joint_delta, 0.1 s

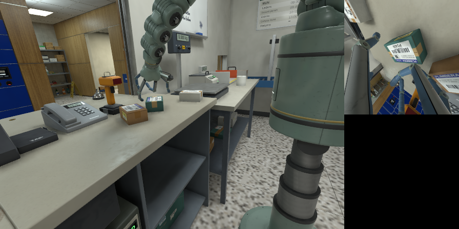R joints -41 26 8 14 115 -16 -158, 686 128 1011, 51 -44 -73, 65 76 0, 129, tips 0 -101 191, -36 12 151, 33 45 191, -33 45 191, -95 -31 192. Torso joints 341. Camera 135 767 1167, 52 -79 -32, -84 -53 -6

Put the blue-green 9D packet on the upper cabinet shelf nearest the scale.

R510495501512450512526499t500500500i500500497m500500500r500500500l500500500
